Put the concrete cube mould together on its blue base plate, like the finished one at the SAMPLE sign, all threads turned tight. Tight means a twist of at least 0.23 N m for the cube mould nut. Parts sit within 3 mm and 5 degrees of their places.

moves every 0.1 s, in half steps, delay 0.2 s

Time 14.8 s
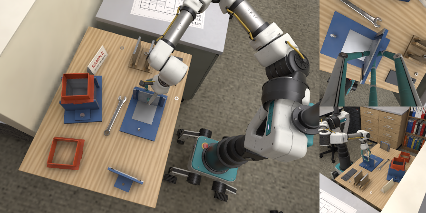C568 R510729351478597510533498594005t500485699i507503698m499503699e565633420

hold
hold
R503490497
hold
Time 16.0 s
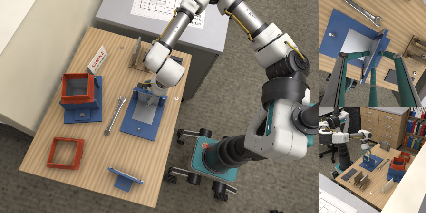C568 R510729351480597511533496594005t500485699i507503698m499503699e564633418

Rt500499500i502500500m498500500
Ri503500500m497500500
Rt500498500i503500500m497500500
Rt500498500i503500500m497499500
Rt500497500i504500500m497500500
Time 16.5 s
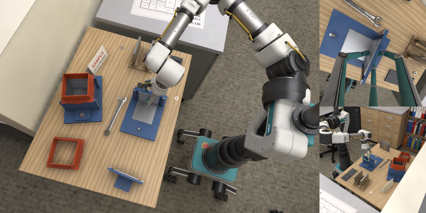C568 R510728351479597511533496594010t500483699i509505698m497506699e564633418

Rt500492500i510505500m486505500
Ri511506501m481507500
Rt500497500i508505501m481506499
Rt500502500i502502501m494502500
R501480498i498500500m502499500
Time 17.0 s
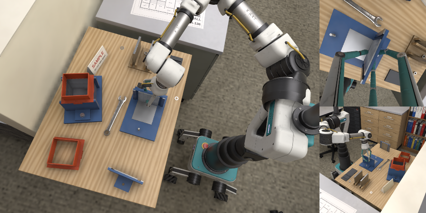C568 R510729351479597511533496594034t500475699i520510699m481511699e563633418

R499452497t500499500i499501500m500501500
R496420492499500502500t500504499i494497498m504498499
R498396487496500505500t500500501i500501500m501500500
R496400463489500513500t500500501
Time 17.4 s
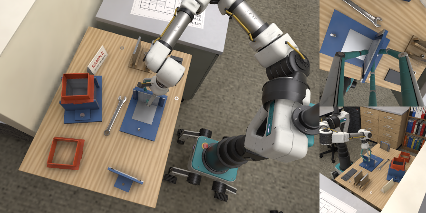C568 R510725351479597511533496594035t500476699i520511699m478512699e565630419

R493420430481498523500i503502501m500500501e514472503
R488446398476498525500e492482487
R482466379476498525500
R480476372478498520500
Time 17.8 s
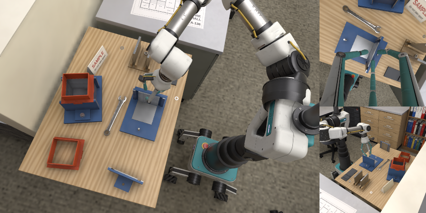C568 R508709344471596504533506594034t500477700i520512699m480512699e566625418

R480484367481498512500
R478488367483498507500e437502433
R476490366484498503500e436502424
R478492367487498502500e437502416
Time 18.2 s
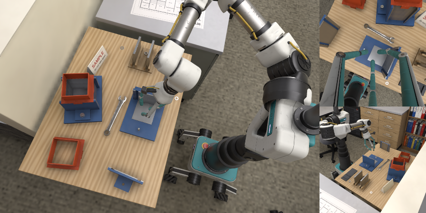C568 R504706324462592494530519593033t500477700i520512699m480512699e560624412

R476492366487500500500e438508412
R478494367487500500500e443508409
R476496366488500498500
R476498370490498498500
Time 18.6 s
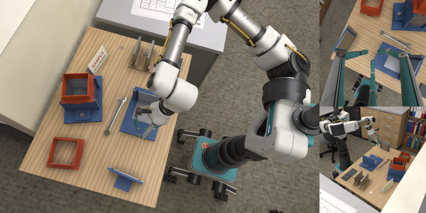C568 R500704299461591485530527591033t500477700i520512699m480512699e545624392

R479500376489498500500
R482502391489500502500
R486502410490500503500
R491500437492500504500
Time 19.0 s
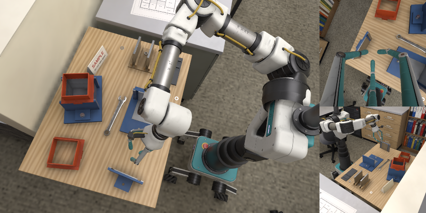C568 R496704280463591481530532590033t500477700i520512699m480512699e539626380

hold
hold
R501498496
hold
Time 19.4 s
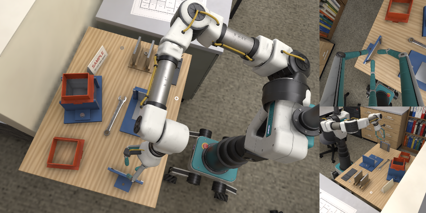C568 R494704267461589476529536588033t500477700i520512699m480512699e536628371

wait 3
R502500501
R502502501
hold
hold
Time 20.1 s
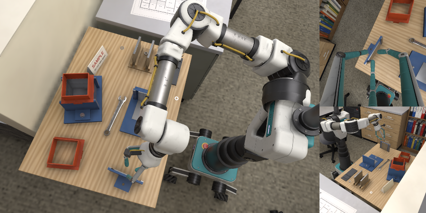C568 R494704267461589476529537588033t500477700i520512699m480512699e536628371

hold
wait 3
R493510491510502495500
R485522484520502490500
R475534474533504484500
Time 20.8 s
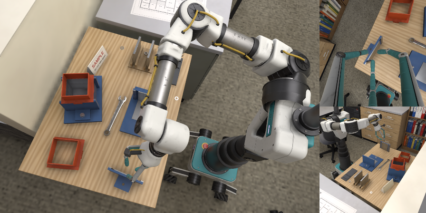C568 R494705267461589476529537588033t500477700i520512699m480512699e536628371

R472542471538506482500
R474548472541506481500
R479556475540506483500
R489574483530504487500
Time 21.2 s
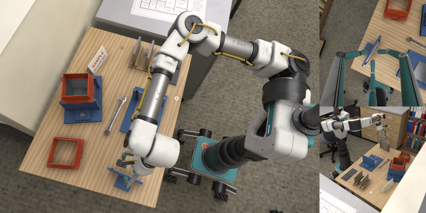C568 R491710265468594491533521592033t500477700i520512699m480512699e533629357

R497590490
R501588498
R502572501
R502542501
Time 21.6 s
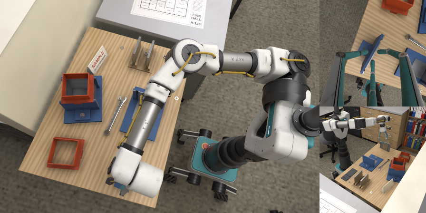C568 R488722263476597510537500593033t500477700i520512699m480512699e532634340

hold
hold
Rt500504500i498499500m502499500
Rt500506500i497498500m504498500
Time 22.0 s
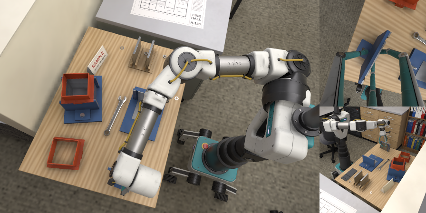C568 R488732263476597510537499593033t500477700i520512699m480512699e531639339

Rt500506500i496498500m504498500
Rt500504500i497498500m504498500
Ri497498500m504498500
Rt500504499i497498499m503498499
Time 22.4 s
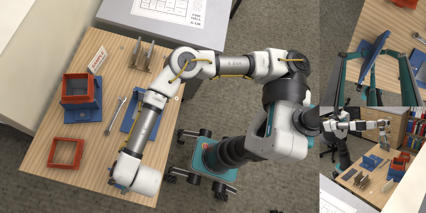C568 R488732263476597510537500593025t500482700i517510699m483510699e531640339

Rt500510497i490494497m511493496
Rt500520493i478487491m522486490
Rt500530487i466479482m534479482
Rt500534484i469478481m531477481
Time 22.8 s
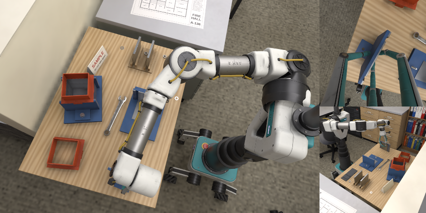C568 R488732263476597510537500593017t500486699i513508698m488508699e531640339

Rt500535483i473477483m528476482
Ri474476484m527476483
Rt500533485i474475483m527475483
Ri475475483m526474483
hold
Ri476474484m525473483
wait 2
Rt500534484i477473484m524473483
R503494499
Ri478473484m523473484
hold
Ri479473485m522472484
hold
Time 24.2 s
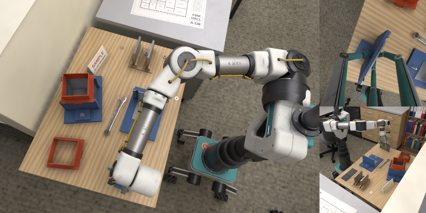C568 R488732264476597510537500593005t500488698i504506696m496506696e531640339

hold
R503488499t500535484i480472485m521472485
R503480499
R503472499i481472485m520472485
R503466499
Rt500536483i483473486m519472485
R504478499t500535484i469479481m532479480
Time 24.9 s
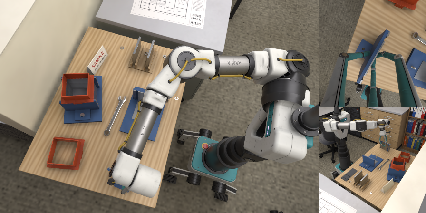C568 R488730263476597510537499593005t500486699i504505697m496505697e531638339

R504478499
hold
R504480499
hold
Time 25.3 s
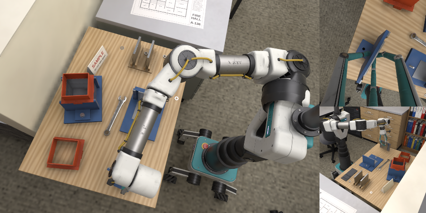C568 R488728263476597510537499593005t500487699i503506696m496506697e531638339

hold
R504488501
R506488502
hold
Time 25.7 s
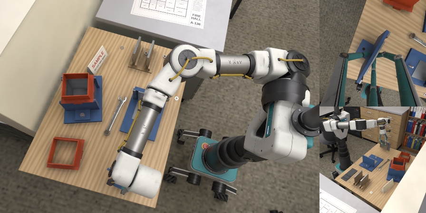C568 R488728263476597510537499593005t500487699i503506696m496506697e532637339

hold
R504488501
hold
hold
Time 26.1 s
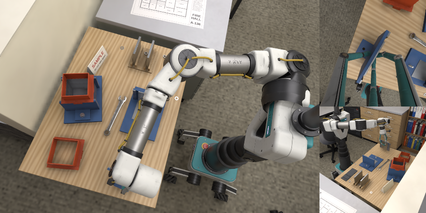C568 R488728264476597510537499593005t500487699i503506696m496506697e532637339

R504498501
R504508499
R504514499
R504518501t500526489i477483486m524483486
R504510501t500509497i492494496m509494496
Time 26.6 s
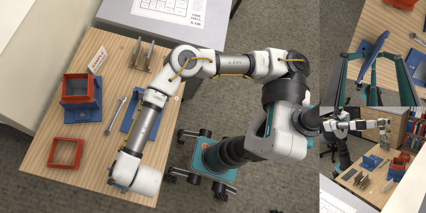C568 R488730264476597510537499593005t500487699i503506696m496506697e531638339

Rt500499500i501500500m499500500
Rt500499500i501500500m499501500
Rt500498500i501500500m498501500
Rt500498500i502500500
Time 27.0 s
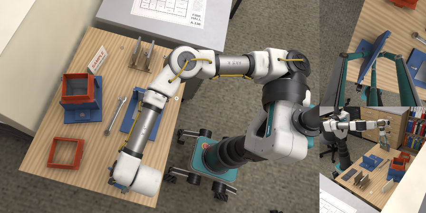C568 R488732264476597510537500593010t500485699i505508697m494508697e531639339

Ri502501500m498500500
Rm499500500
Rt500502500i504498502m496498502
Rt500504500i502497502m498497502
Ri501497502m499497502
Rt500499500i498497501m498500501
Ri497497500
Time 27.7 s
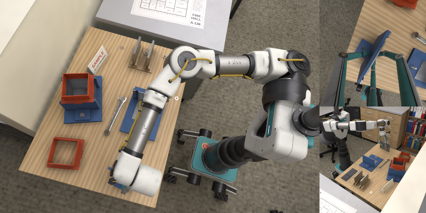C568 R488732264476597510537500593013t500484700i509507699m490507699e531639339

R501498498i496496500
Ri496496500
Ri496496500
Ri498497499m501499499
Rt500513496i484488492m517490493
Rt500525490i469480482m531481484
Rt500534485i460474473m539476477
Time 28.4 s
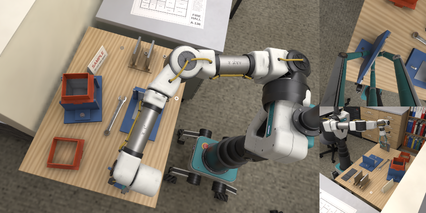C568 R488732264476597510537500593013t500483699i506506701m489507699e531639339

Rm534477479
R503488499i463474475
R503480499i462474475m535477478
R503474499t500531486
R503468499
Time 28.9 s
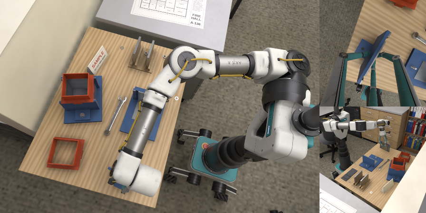C568 R488732264476597510537500593005t500487698i502505699m495505698e531639339

R503470499
hold
R504476499
hold
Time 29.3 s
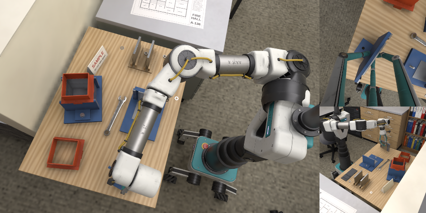C568 R488729264476597510537499593005t500486698i501505699m494504698e531638339

hold
hold
R504498501
R504508501
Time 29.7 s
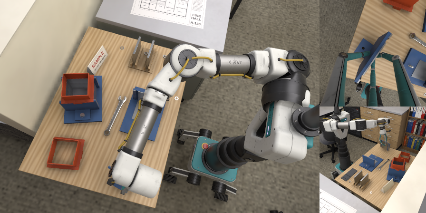C568 R488728264476597510537499593005t500486698i501505699m494504698e532637339

R504512501
R504518501t500524490i472480482m528483484
Rt500508497i490493495m510494496
R504502499t500499500i501500500m499500500
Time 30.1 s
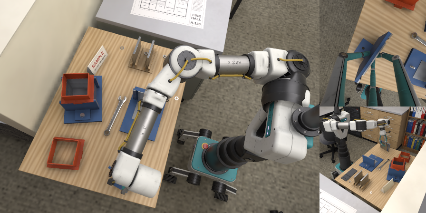C568 R488731264476597510537499593005t500486698i501505699m494504698e531638339

Rt500499500i501501500m499501500
Rt500499500i501501500m499501500
Rt500498500i501500500m499500500
Rt500497500i503501500m498501500
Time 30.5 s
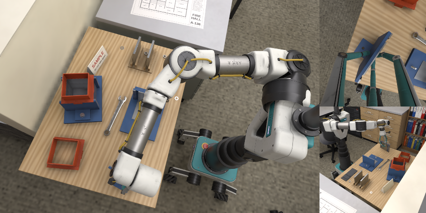C568 R488732264476597510537500593010t500483699i503507699m492506698e531639339

hold
Rt500500499i503500499
Rt500502500i501500500m499500500
Rt500500501i500495500m499499501
Rt500501501i499495500m501498501
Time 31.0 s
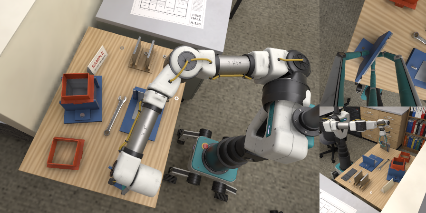C568 R488732264476597510537500593014t500482698i506508699m490507698e531639339

Rt500503501i498495500m502498501
Ri497496500m503498500
Rt500499500i497496500m504498500
Ri496495500m500499500
R501498498t500514495i486489492m514491493
Rt500527490i471481482m529483484
